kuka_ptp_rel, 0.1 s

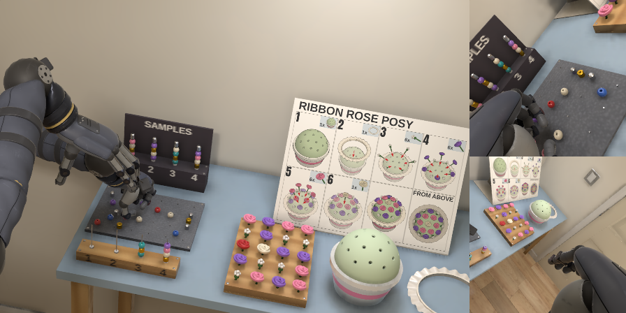R joints 93 42 -71 120 66 -98 72, 502 -127 362, 0 0 -100, 100 0 0, 96, tips 15 -12 123, 21 106 124, 4 106 125, -13 107 122, -28 104 102. L joints 38 18 -46 81 1 -93 81, 609 191 30, 0 0 -100, -70 -71 0, 9, tips 17 -29 106, 17 -65 108, 7 -43 74, -10 -40 66, -21 -39 59. Torso joints 720. Camera 459 -1225 1162, 21 81 -56, 98 -17 11

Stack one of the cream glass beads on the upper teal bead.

L: PTP_REL {A1 -0.09, A2 -0.24, A3 -0.10, A4 -0.87, A5 -0.20, A6 0.77, A7 0.15}
